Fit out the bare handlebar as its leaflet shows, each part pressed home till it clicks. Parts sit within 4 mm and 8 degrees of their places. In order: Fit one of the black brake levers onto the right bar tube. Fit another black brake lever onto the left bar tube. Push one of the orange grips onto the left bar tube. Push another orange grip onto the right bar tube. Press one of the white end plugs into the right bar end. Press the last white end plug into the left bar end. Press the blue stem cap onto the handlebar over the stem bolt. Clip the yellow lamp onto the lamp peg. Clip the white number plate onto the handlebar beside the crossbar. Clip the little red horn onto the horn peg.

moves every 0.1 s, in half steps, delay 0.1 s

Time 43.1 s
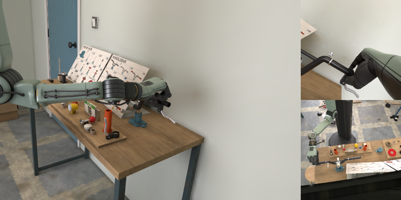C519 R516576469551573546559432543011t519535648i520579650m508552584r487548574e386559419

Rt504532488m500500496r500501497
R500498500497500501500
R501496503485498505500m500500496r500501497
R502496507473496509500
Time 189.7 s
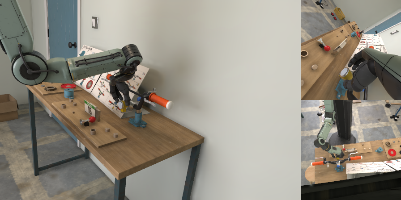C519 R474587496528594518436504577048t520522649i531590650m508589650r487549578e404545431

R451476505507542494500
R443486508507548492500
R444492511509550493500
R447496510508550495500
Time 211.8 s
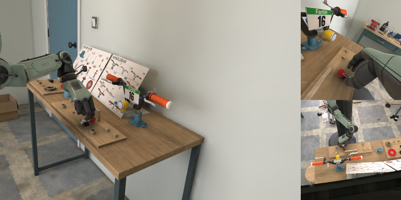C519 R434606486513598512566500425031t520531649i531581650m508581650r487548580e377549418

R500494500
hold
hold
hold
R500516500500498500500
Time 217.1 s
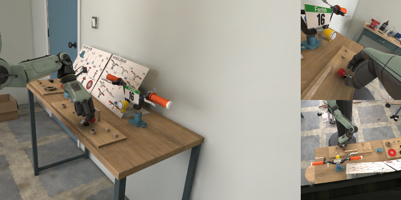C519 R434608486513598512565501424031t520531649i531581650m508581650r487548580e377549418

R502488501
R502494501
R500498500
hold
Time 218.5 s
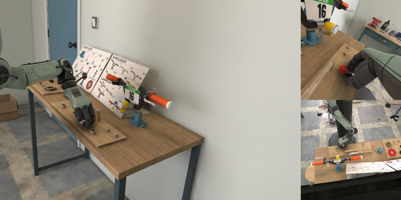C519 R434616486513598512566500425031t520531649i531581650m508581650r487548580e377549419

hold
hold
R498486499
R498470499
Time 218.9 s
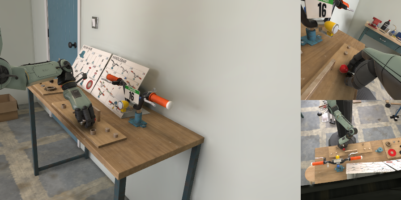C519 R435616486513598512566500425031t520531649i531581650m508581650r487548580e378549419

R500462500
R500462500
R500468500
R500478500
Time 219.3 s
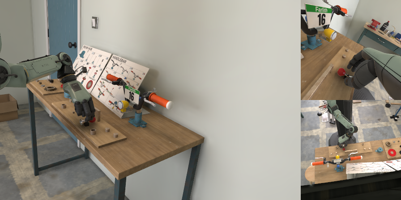C519 R434609486513598512566501425031t520531649i531581650m508581650r487548580e377549418

R502488501
hold
R500498500
hold
hold
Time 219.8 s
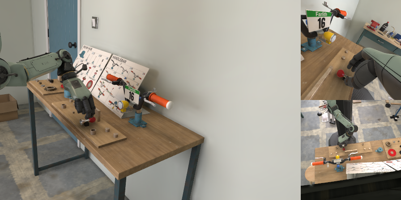C519 R434605486513598512566501425031t520531649i531581650m508581650r487548580e377549418

hold
R500496500
R501490498
R499490497502500501500
R498494499
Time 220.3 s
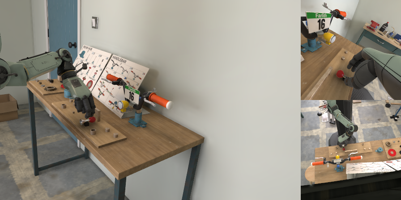C519 R434604486513598512566500425031t520531649i531581650m508581650r487548580e377549418

R500496500
hold
hold
hold
R502520501
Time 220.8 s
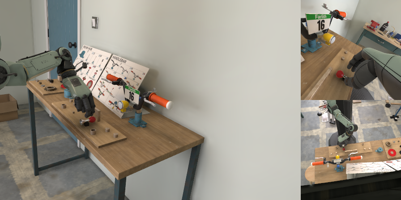C519 R434603486513598513566501425031t520531649i531581650m508581650r487548580e377549417

R502540501
R502546501
R501544503501500498500
R500536500
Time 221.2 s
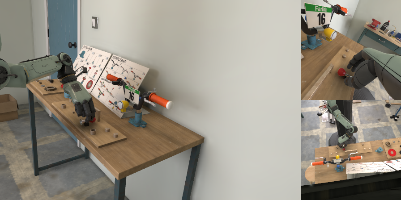C519 R435610486513598513566501425031t520531649i531581650m508581650r487548580e377549418

R498524499
R498514499
R500506500
hold
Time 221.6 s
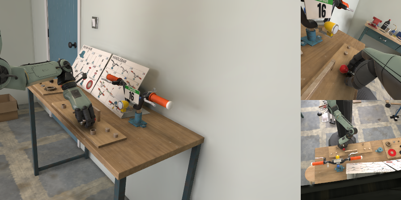C519 R435616487514598513566501425031t520531649i531581650m508581650r487548580e377549418

R500504500
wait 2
R500486500
R500470500
R500462500
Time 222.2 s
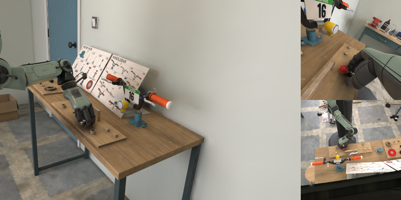C519 R435615487514598513566501425031t520531649i531581650m508581650r487548580e377549418

R500462500
R500470500
R500478500
R500486500
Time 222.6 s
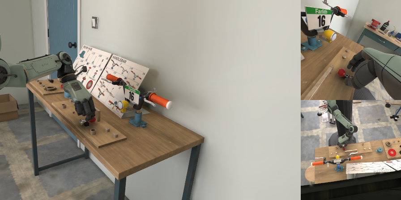C519 R435607486513598513566501425031t520531649i531581650m508581650r487548580e377549418

hold
hold
hold
R500516500
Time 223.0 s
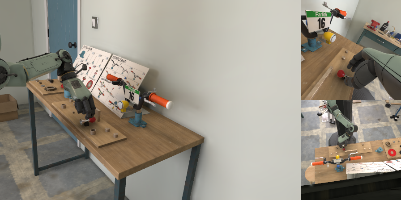C519 R435605486513598513566501425031t520531649i531581650m508581650r487548580e377549418

R501532498499498502500
R501538498
R501536498
R500530500
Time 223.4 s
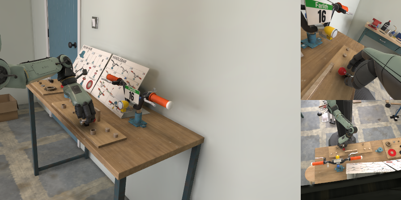C519 R435612486513598513567501425031t520531649i531581650m508581650r487548580e377549418

R500520500
R500512500
R500506500
hold
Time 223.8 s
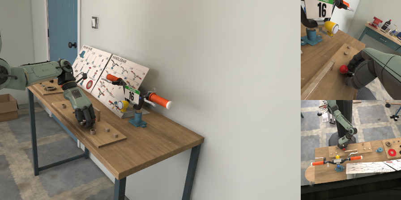C519 R435616486513598513566501425031t520531649i531581650m508581650r487548580e377549418

hold
R499486502
R499470502
R500462500
R501462498
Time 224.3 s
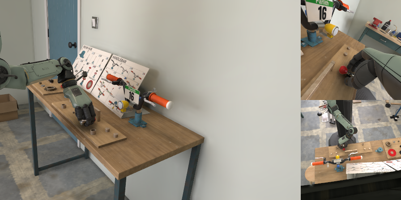C519 R435613486513598513567501425031t520531649i531581650m508581650r487548580e377549418

R501468498
R500478500
R500488500
hold
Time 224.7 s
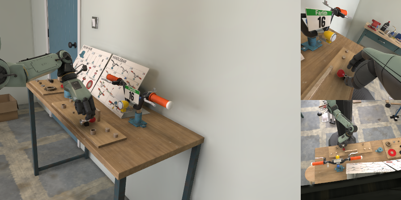C519 R435606486512598513566501425031t520531649i531581650m508581650r487548580e377549417

R500498500
hold
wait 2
R500496500
R500490500
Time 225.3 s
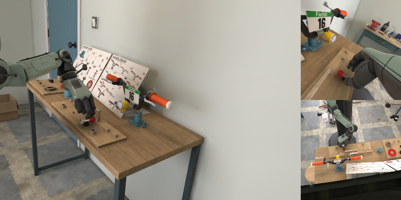C519 R435605486513598513567501425031t520531649i531581650m508581650r487548580e377549417

R498490499
R499494497
hold
hold
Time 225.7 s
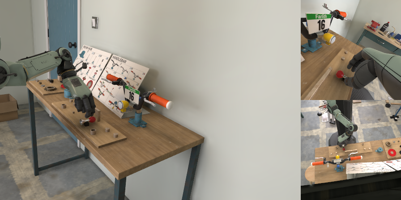C519 R434603486513598513566501425031t520531649i531581650m508581650r487548580e377549417

hold
R499518502503502499500
R501538503
R500546500500502500500
R500544500
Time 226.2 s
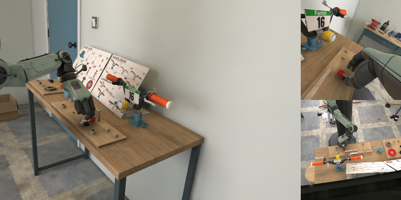C519 R434606486513598514566502425031t520531649i531581650m508581650r487548580e377549417

R500534500
R500524500
R500514500
R500506500
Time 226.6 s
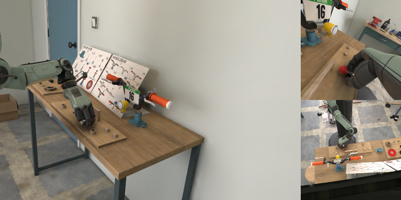C519 R435615486513598513565502424031t520531649i531581650m508581650r487548580e377549418

hold
hold
R500486500
R498470499
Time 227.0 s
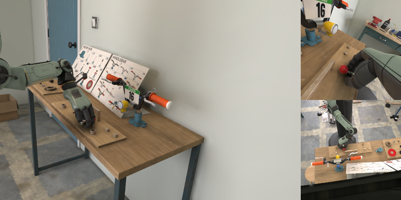C519 R435616486513598513565501424031t520531649i531581650m508581650r487548580e377549418

R498462499
R500462500
R500470500
R500480500
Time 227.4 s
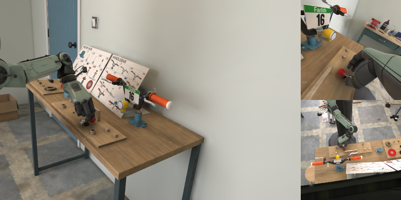C519 R434608486513598514565502424031t520531649i531581650m508581650r487548580e377549417

R502488501
R502494501
R500496500
hold
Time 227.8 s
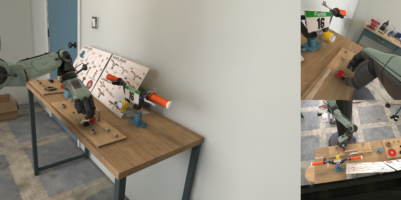C519 R435605486513598514565502424031t520531649i531581650m508581650r487548580e377549417

hold
hold
R500518500
R500534500499498502500
R500540500
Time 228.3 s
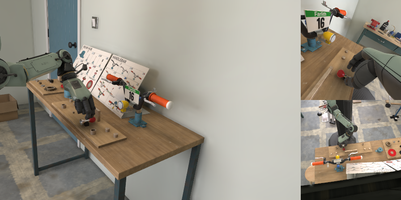C519 R435607486513598513565502424031t520531649i531581650m508581650r487548580e377549417

R500538500
R500530500
R500520500
R500512500
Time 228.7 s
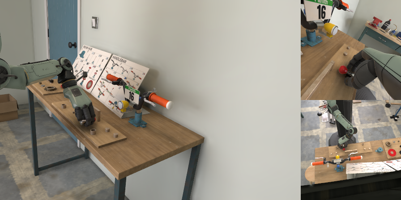C519 R435615486512598513566502425031t520531649i531581650m508581650r487548580e377549418

R500506500
hold
R499504502500500500500
hold
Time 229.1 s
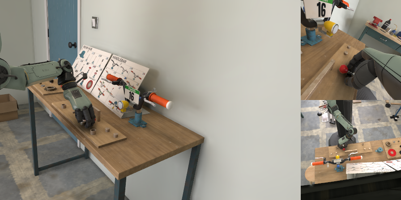C519 R435616486512598513566502425031t520531649i531581650m508581650r487548580e377549418

hold
R498488499
R498470499
R500462500
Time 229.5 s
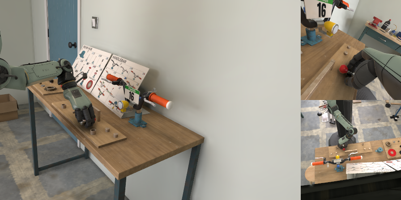C519 R434615486513598513566501425031t520531649i531581650m508581650r487548580e377549418

R500462500
R500470500
R500480500
R502488501
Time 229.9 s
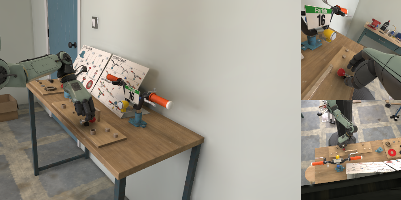C519 R434608486512598513566502425031t520531649i531581650m508581650r487548580e377549417

R502494501
hold
R500498500
hold
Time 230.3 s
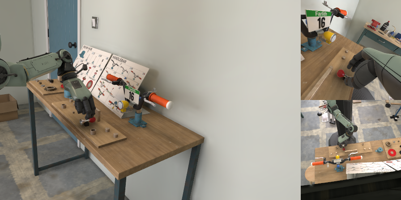C519 R435605486512598513566502425031t520531649i531581650m508581650r487548580e377549417

hold
R500496500
R499490497
R499490497
R500494500
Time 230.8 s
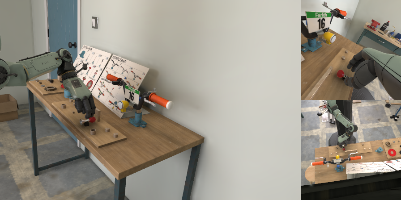C519 R435605486512598513566502425031t520531649i531581650m508581650r487548580e377549417

R500496500
hold
hold
R499520502
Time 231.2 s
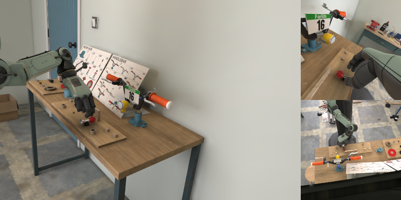C519 R434603486512598513566502425031t520531649i531581650m508581650r487548580e377549417

R501540503501502498500
R501546503
R499542502
R500534500
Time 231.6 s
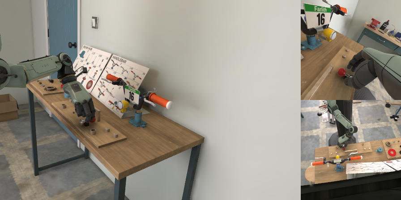C519 R435610486513598513565501424031t520531649i531581650m508581650r487548580e377549418

R501526498
R501516498
R498506499
hold
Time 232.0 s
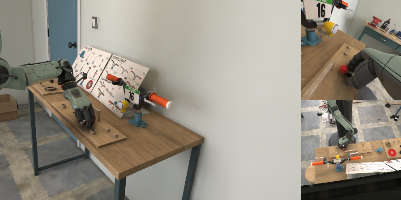C519 R435616486514598513565501424031t520531649i531581650m508581650r487548580e377549418

hold
R500488500
R500470500m500499500
R500460500
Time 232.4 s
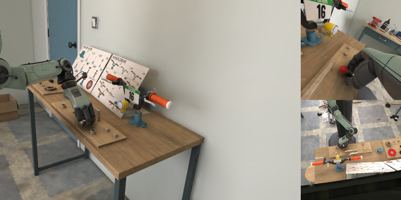C519 R435614487513598513565501424031t520531649i531581650m508581650r487548580e377549418

R498462499
R500470500
R500480500
R500488500
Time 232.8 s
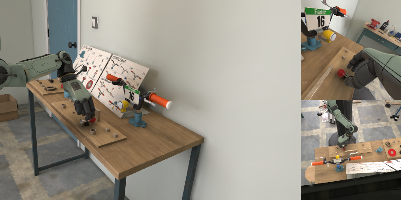C519 R434607486513598513565501424030t520531649i531581650m508580650r487548580e377549418

R500494500
hold
hold
hold
R503516499
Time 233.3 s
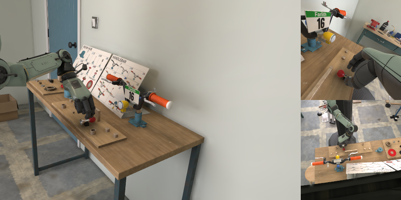C519 R434605486513598513565501424030t520531649i531581650m508580650r487548580e377549418

R503532499501498503500
R501538498
R500536500
R500530500
